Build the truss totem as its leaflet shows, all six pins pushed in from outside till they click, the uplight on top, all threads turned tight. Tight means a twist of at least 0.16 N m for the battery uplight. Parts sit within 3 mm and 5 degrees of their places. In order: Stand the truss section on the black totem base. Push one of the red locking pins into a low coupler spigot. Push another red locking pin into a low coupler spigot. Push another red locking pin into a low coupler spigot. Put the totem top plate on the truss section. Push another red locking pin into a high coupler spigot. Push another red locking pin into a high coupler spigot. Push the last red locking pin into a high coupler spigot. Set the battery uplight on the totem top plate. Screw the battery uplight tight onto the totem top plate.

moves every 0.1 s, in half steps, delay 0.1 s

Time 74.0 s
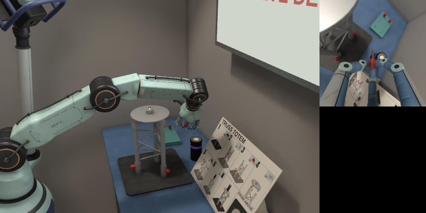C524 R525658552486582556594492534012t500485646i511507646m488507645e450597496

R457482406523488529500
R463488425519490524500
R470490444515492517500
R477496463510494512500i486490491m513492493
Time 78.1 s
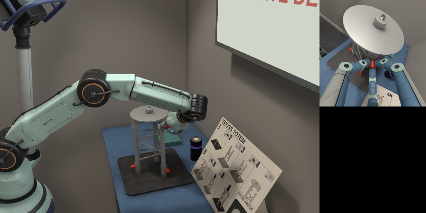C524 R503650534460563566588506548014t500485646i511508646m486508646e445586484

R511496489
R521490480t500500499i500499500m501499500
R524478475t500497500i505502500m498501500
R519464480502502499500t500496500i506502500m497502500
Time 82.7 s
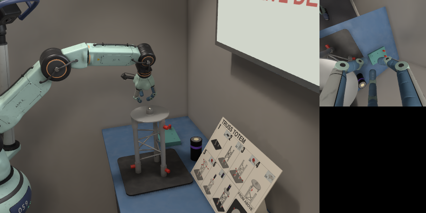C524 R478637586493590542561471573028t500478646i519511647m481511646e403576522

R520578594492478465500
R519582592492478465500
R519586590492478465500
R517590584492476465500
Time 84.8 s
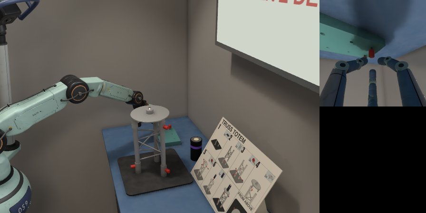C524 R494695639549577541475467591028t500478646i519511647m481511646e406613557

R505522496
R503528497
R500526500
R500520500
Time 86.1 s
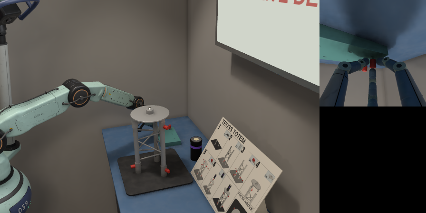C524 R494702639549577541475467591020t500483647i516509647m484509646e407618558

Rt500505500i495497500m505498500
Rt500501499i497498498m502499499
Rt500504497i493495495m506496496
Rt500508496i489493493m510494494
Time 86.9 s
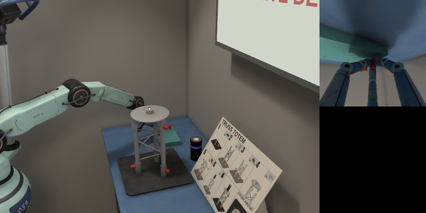C524 R494702639549577541475467591013t500486646i512507646m487507646e407618558

hold
hold
R500484500t500508496i490493494m509495495
R500468500t500509496i489493494m510495495
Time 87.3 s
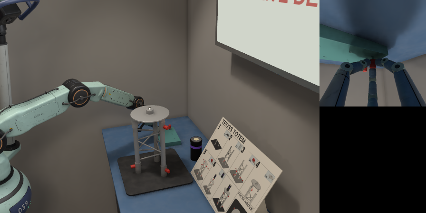C524 R494702639549577541475467591014t500486647i513507647m487507646e407618558

R499458496498498501500
R497456490494496500500t500509496
R490464470482490497500m510494495
R483474447467480495500
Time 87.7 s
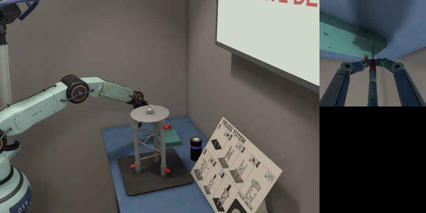C524 R494694637549577540474469591013t500486646i513507646m487508646e406612557

R473480425452468492500i488492493m511494494
R465484412440456487500t500511495i486491492m512493493
R461484413436446485500t500512494i485490491m514492492
R459482420434440485500i484490490
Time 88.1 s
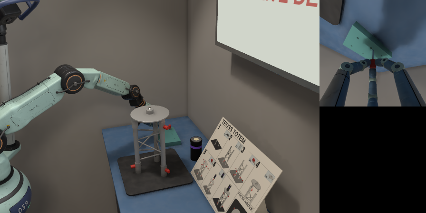C524 R489690622547585525452501588013t500486646i513507646m487507646e403598552

R460480432436438485500
R463478442439436484500
R463476450439434484500
R463474456439434484500
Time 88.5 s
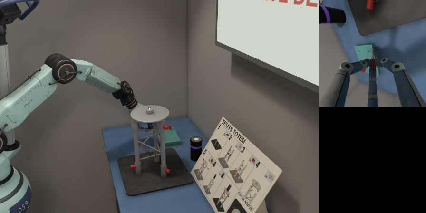C524 R480686607551586507423542547012t500486646i512507646m487507646e398586548

R465474462442434485500
R464474468442434485500
R462474469440434487500
R462472469439434488500
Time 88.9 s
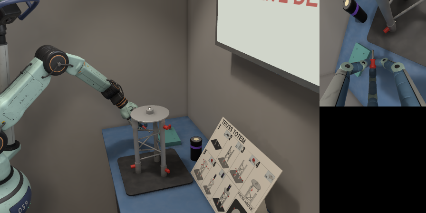C524 R473680598560580499421559484012t500486646i512507646m487507646e392577545

R464472466438436486500
R465474462438440486500t500511494i487491492m512493493
R462470454436442487500t500509495i488492493m510494494
R464468446432446488500t500511494i487491492m512493493
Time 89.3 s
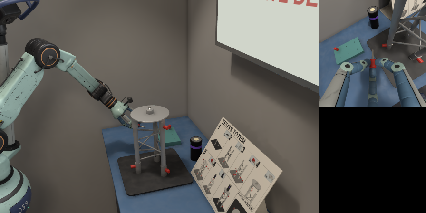C524 R465674591570571495450544426012t500486646i512507646m487507646e385569541

R466464429428450487500t500512494i485490491m513492493
R468460415425458483500i484490490m514492492
R473458404429470484500
R477456394434480485500
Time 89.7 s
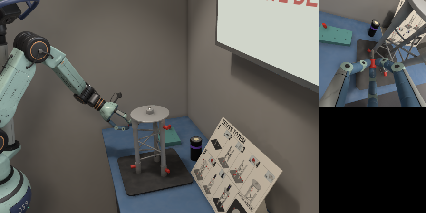C524 R458666576580559489486500401012t500486646i512507646m487507646e379561535

R479456396442490485500
R482458403451498487500
R484466421462502490500
R490474441473506491500
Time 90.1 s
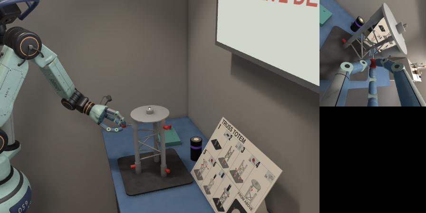C524 R453656553588542476495458409012t500486646i512507646m487507646e375556527

R493482458481506493500
R495490474489504497500
R496494485493502498500t500511495i487491492m511493494
R497496490496502499500t500509496i489493494m509495496
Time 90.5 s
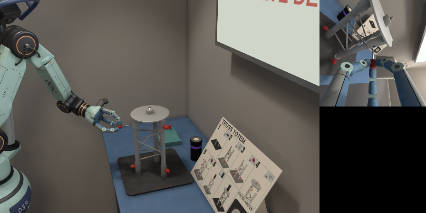C524 R451651543589534468491446417012t500486646i512507646m487507646e374555525

R498498494498502499500
hold
hold
hold
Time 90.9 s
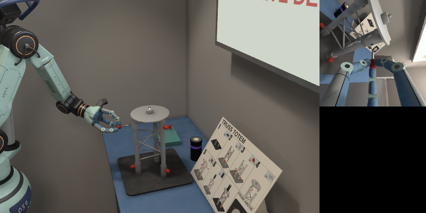C524 R451651542589532467490444418013t500486646i512507646m487507646e374555525

hold
R508500508
R516500514500498500500
R518502514
R514500506
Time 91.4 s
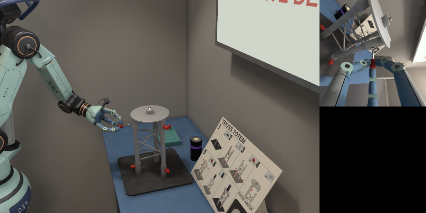C524 R453651544589532467490444418013t500486646i512507646m487507646e375555526

R514500505
R514500505
R514500505
R511500503
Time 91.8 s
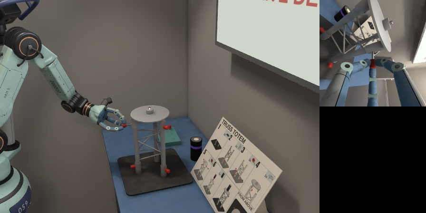C524 R456651545589532467490444418013t500486646i512507646m487507646e376556526

R507500502i490492494m510494495
R504500501
Ri489491493m511494494
Rt500511494i488490492m513493493
Rt500514492i484488489m517491490
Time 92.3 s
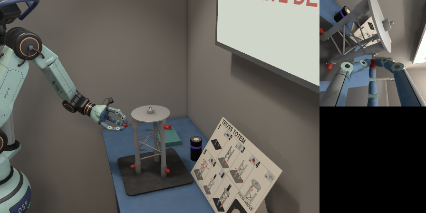C524 R457651545589532467490444418013t500486646i512507646m487507646e377557527

R509498502t500520488i477484483m524487484
R516498504i476484482m524487483
R520500505i476483482
R522500504
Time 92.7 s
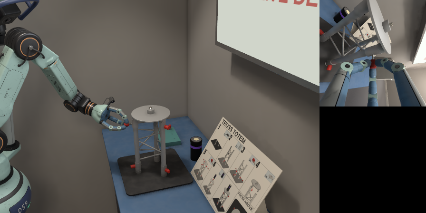C524 R459650546589532467490444418011t500487645i512507646m487507646e377557527

R521500507
R525500508
R524502506
R518502505
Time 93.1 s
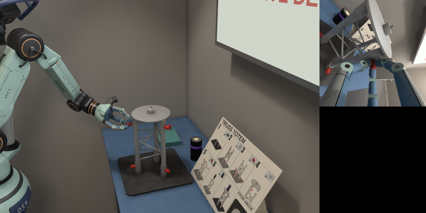C524 R462650547589532467490444418011t500488645i511508646m487507646e379558527

hold
R513500503
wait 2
R504502501t500514493i482486488m520490489
R498502499t500505498i494495497m507496497
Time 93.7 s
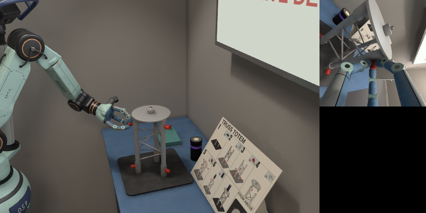C524 R462650547589532467490444418011t500488645i511508646m486507646e379558527

Rt500499500i501501500m499500500
R498500499t500497500i502502500m497502500
R486496495t500497499i502502499m497502499
R473492493502500499500t500501499i499500499m500500499
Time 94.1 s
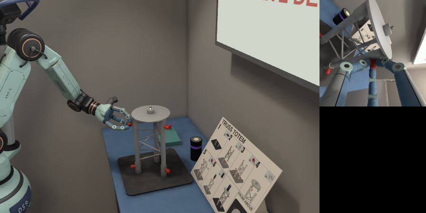C524 R462650547589532467490444418016t500485646i513509646m485508646e379558527

R461488494508500498500t500496500i504502500m497502500
R459488501513500496500t500494501i505502501m497502501
R466494520529500494500i505501501
R482502540546502493500
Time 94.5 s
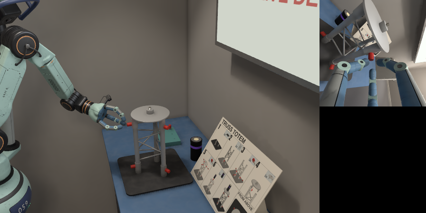C524 R454648546590532470490449415023t500481646i516511646m482510646e374555525

R496510559565506494500i502500500
R509518568576510496500
R518526572581516500500
R525532568582522504500
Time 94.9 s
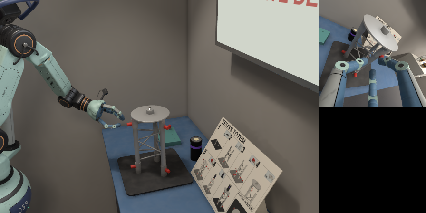C524 R453650558590539482484491402028t500478646i519511646m481511646e372554526

R529538560581528507500
R532544555581534509500
R532546549578538512500
R533550543578542512500
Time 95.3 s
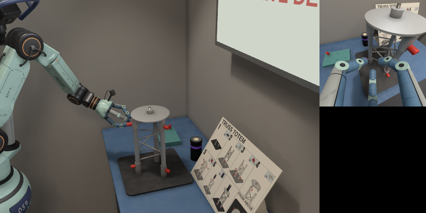C524 R459659572585551491463546419028t500478646i519511646m481511646e377558531

R533552537574544511500
R529554531571546509500
R522552527567548508500
R517546522560544506500
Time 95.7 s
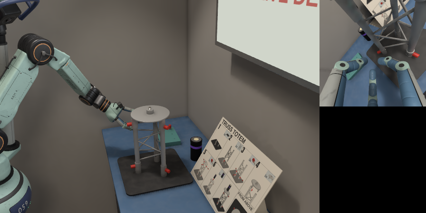C524 R465670580578562495439574471028t500478646i519511646m481511646e384565537

R509536518547536504500
R504528513534526503500
R502518508523518502500
R501510504515512500500
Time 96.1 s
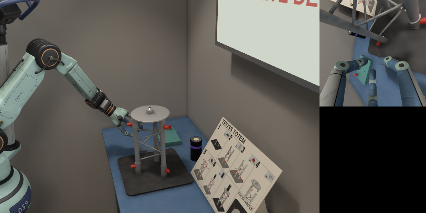C524 R468679584575567497435574516028t500478646i519511646m481511646e388570540

R499506502508506500500
R499504502506504500500
hold
hold
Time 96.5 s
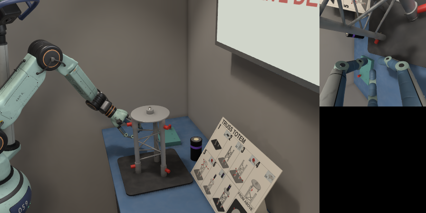C524 R468681585574567498436572527028t500478646i519511646m481511646e389571541

hold
B502502500
B507506500
B515513500
B523521500
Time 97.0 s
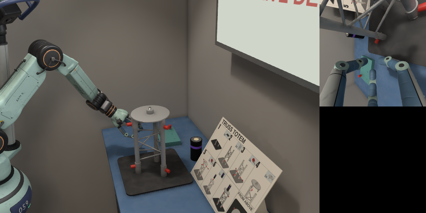C524 R468680586574567498436572527028t500478646i519511646m481511646e390571542

R505504503 B528527500
B533531500
B535532500
B537533501
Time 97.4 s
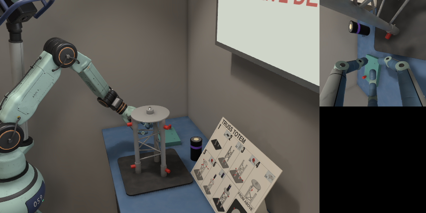C524 R482681595574567498436572527028t500478646i519511646m481511646e403571551

B536533501
B532530500
B527526500
B522520500
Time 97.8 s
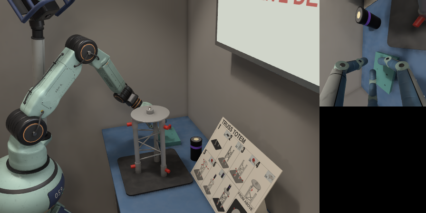C524 R499681607574567498436572527028t500478646i519511646m481511646e420571563

B515513500
B507506500
hold
hold
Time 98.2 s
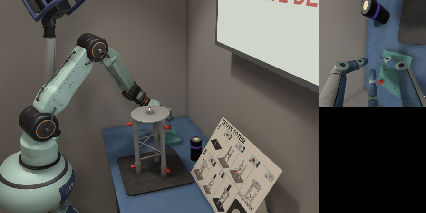C524 R507681613574567498436572527028t500478646i519511646m481511646e428571568

hold
hold
hold
hold
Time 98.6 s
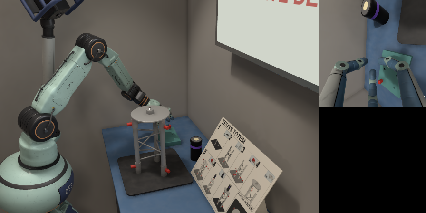C524 R506681612574567498436572527028t500478646i519511646m481511646e428571568

R505502511511504501500
R509504525523510502500
R510508535538520504500
R507512542552530508500
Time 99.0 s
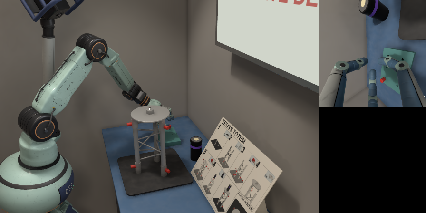C524 R507681615574568501436569535028t500478646i519511646m481511646e428572568

R505516546562538514500
R498520546567546519500
R492522546568552521500
R489524544567554523500
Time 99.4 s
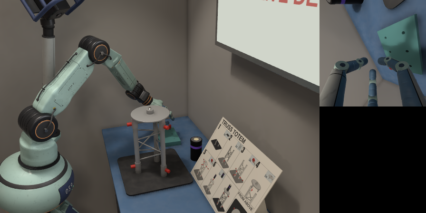C524 R508684625569572511447539576028t500478646i519511646m481511646e430575570

R491528544563552524500
R497530542556548524500
R501528539545540521500
R505524532535530515500
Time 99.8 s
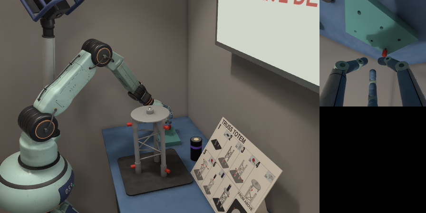C524 R506691634562576520480490598028t500478646i519511646m481511646e432579574

R507518525524520510500
R507514517514512506500
R506508513509506504500
R502506508507502502500
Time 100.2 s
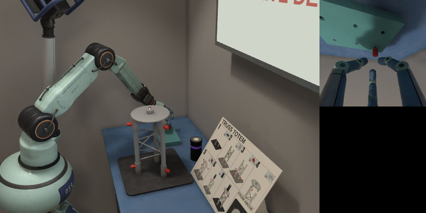C524 R507695640559577524499471596028t500478646i519511646m481511646e434584576

hold
hold
hold
hold
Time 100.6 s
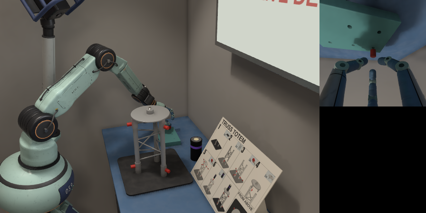C524 R508696641558577526500468595028t500478646i519511646m481511646e435585577

hold
R501512502
R501524504
R503528503
R502526499
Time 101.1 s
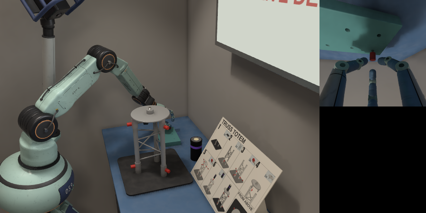C524 R508699642558577526500468595028t500478646i519511646m481511646e435586578

R500520500
R500512500
R500506500
R500502500
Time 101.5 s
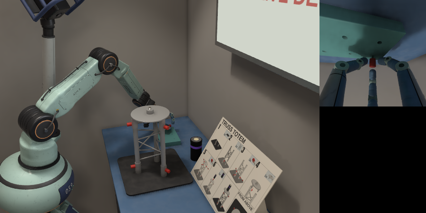C524 R508703642558577526500468595028t500478646i519511646m481511646e436589579

hold
Rt500504500i496497500m504498500
hold
Rt500504500
Rt500504500i496498500m504498500
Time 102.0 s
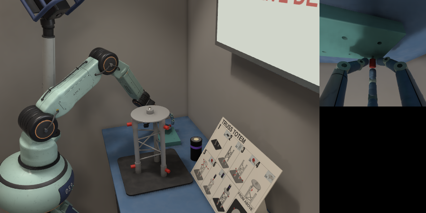C524 R508703642558577526500468595021t500481646i516509647m484509646e437590579

Rt500504500i496498500m504498500
Rt500504500i496498500m504498500
Rt500499500i500499500m504498500
R500500500500502500500t500502499i496497498m503498498
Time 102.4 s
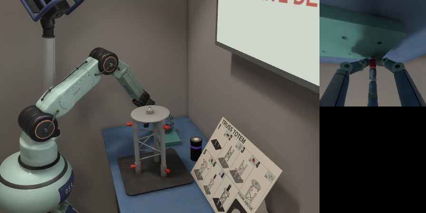C524 R508703642558577526500468595015t500485647i514508647m487508647e437589579

Rt500506497i492495495m507496495
Ri492496496m505497497
Rt500505498
hold
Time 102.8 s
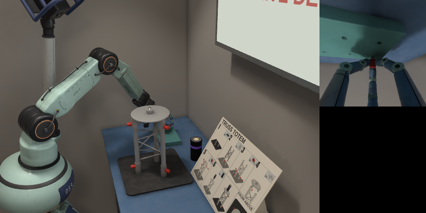C524 R508703642558577525501468595013t500485646i513508646m488507646e436590579

Ri494496497m505497497
hold
hold
R500484500t500508497i490494495m509495496
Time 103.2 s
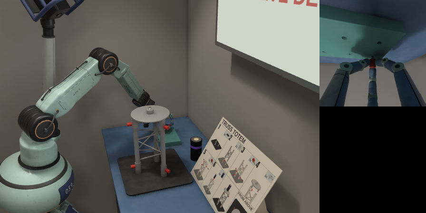C524 R508703642558577525501468595013t500485646i513508646m488507646e436590579

R499468498t500509496i489493494m509495495
R499454496498500499500
R499448490493502496500m509495495
R500450469476508490500
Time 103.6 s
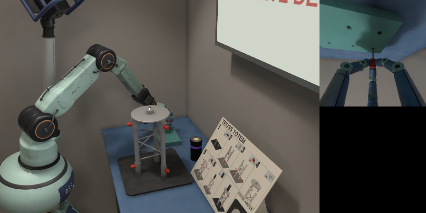C524 R508695641559577524501469595012t500485646i513507646m488507646e435586577

R499450444459514486500
R495448422439516490500t500510495i488492493m510494494
R489448408424516496500t500511494i486491491m512493493
R482444403417514508500t500512493i484490490m513492492
